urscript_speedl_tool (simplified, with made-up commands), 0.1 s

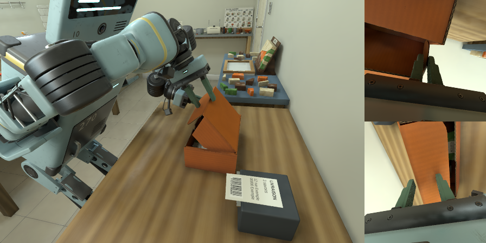R 56 256 555, 46 88 -14, -84 48 24, 44. L 80 323 660, 92 32 -24, 24 4 97, 10. Base. Camera 438, -3 51 86, 100 5 0

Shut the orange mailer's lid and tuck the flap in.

right: speedl(in_tool([0.000, 0.000, 0.000, 0.00, 0.00, 0.00]), a=5)
right: rq_move(153)
left: speedl(in_tool([0.006, 0.004, 0.005, 0.00, 0.00, 0.00]), a=5)
left: rq_move(204)
set_base([0.000, 0.000, 0.00])
